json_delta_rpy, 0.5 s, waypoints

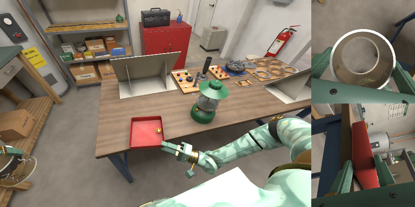R 331 -145 887, 64 76 0, 0 1 100, 39. L 406 406 1035, 36 10 -93, 26 -96 0, 103. Base. Head -20 47. Camera 119 -27 1444, 64 -23 -73, -34 -94 0

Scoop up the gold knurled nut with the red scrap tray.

{"right": {"position": {"x": -0.3, "y": 0.1, "z": -7.1}, "rotation": {"roll": -0.2, "pitch": -0.4, "yaw": 0.0}, "grip": 0.24}, "left": {"position": {"x": -0.4, "y": -0.2, "z": 0.8}, "rotation": {"roll": 0.0, "pitch": -0.1, "yaw": -0.1}, "grip": 0.85}, "base": {"forward": 0.3, "left": 0.2, "turn_left": 0.0}, "head": {"pan": 0.1, "tilt": 0.1}}
